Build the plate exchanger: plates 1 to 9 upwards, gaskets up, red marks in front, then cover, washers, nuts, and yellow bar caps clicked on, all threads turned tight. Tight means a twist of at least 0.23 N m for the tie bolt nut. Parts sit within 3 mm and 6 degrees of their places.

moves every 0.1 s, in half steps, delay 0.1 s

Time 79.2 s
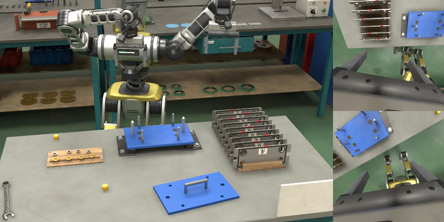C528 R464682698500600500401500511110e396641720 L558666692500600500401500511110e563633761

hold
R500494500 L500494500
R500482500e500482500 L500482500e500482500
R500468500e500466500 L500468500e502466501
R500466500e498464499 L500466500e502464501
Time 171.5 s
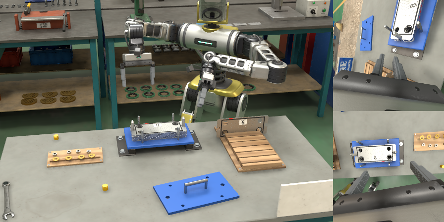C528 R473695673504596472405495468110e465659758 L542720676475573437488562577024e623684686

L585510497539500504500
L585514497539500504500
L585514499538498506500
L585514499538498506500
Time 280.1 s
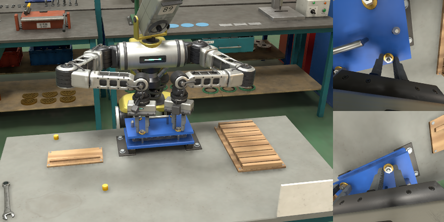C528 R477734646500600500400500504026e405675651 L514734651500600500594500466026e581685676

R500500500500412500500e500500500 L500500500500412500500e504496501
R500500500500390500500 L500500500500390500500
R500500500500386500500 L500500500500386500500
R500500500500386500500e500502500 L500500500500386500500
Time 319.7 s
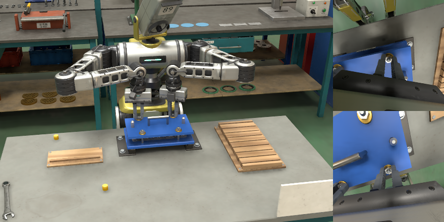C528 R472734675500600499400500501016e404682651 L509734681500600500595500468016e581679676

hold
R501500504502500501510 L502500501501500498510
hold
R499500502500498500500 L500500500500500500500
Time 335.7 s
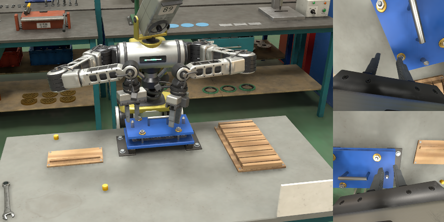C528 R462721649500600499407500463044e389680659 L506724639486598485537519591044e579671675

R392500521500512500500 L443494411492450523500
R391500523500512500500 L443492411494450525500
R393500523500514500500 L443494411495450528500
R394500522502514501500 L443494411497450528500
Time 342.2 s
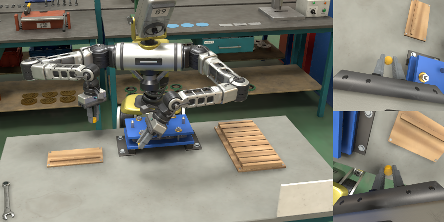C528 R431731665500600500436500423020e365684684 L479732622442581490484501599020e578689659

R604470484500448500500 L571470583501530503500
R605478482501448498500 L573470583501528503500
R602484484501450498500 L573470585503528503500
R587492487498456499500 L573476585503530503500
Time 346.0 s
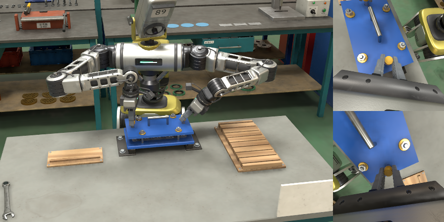C528 R466732659500600500489500401020e394687658 L518731668440576523536500593020e609688699

R499494502500500500524 L502496501501500498524
hold
hold
L500502500
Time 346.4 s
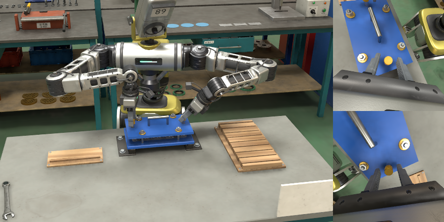C528 R466731660500600500489500401044e394686658 L518730668440577523536500593044e609687699

R501502498
R500498500 L500496500
R500490500 L502488501
R494480500500502500500 L508480496501494492500
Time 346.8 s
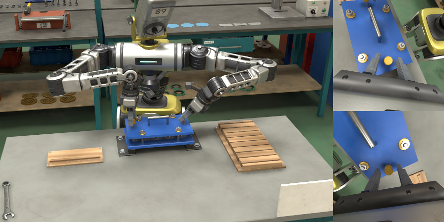C528 R466730659500600500490500401044e394686658 L518729668440577523536500593044e609687698

R484472497500504500500 L518474491502486482500
R465470497500508500500 L537472483504478470500
R444472496500510500500e448480529 L557474475504472461500e500478494
R422480495499510502500e430484546 L577478465504466457500e504478501
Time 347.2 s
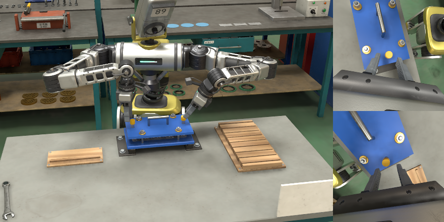C528 R459724659500600500484500401044e388682661 L526723665454587517521492598044e609684698

R407486494500510500500 L590484458501464458500e502484507
R401488494502510501500 L596488458501464460500e503490509
R399490494502510501500 L596488458498464461500e501492509
R399492494499512502500 L589488460494464460500e500494500
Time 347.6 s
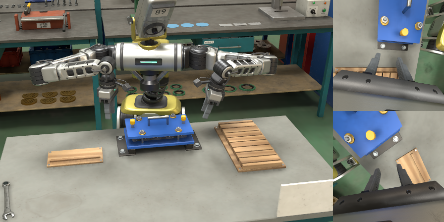C528 R441721658500600500478500402044e374681672 L543720657475596509495489599044e610681699

R399492494499512502500 L577490466492466461500e497494495
R397490493500510500500 L554494476493472470500
R399490492500510500500 L533498484494482481500
R410492493499510502500 L515500492497492491500
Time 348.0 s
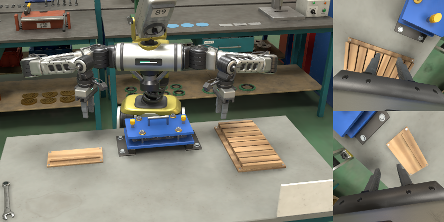C528 R416719656501600500469500405044e359681696 L558718651498600500469499595044e610680699

R423494496499510502500
R444496496500508500500
R465496497500506500500 L500500500500500500500
R484498499
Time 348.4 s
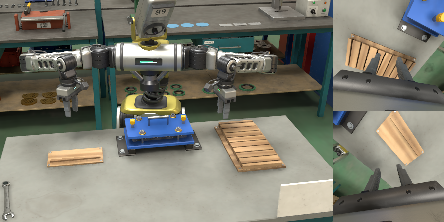C528 R404718655501600500464500407044e355681705 L558718651500600500468500595044e609680699

hold
hold
hold
hold
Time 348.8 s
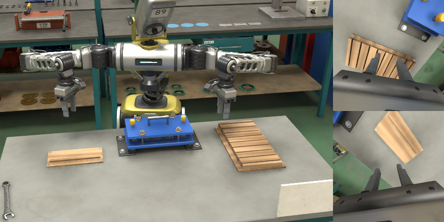C528 R403718655500600500463500407044e355681706 L558718650500600500468500595044e609680699

hold
hold
hold
hold
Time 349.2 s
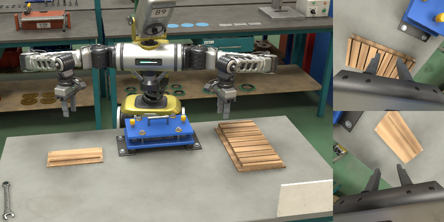C528 R403718655500600500463500407044e355681706 L558718651500600500468500595044e609680699

hold
hold
hold
hold
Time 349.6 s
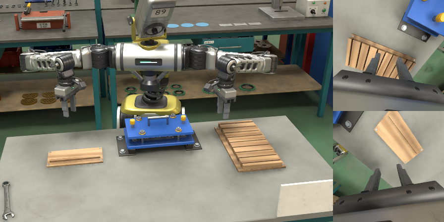C528 R403718655500600500463500407044e355681706 L558718651500600500468500595044e609680699

done
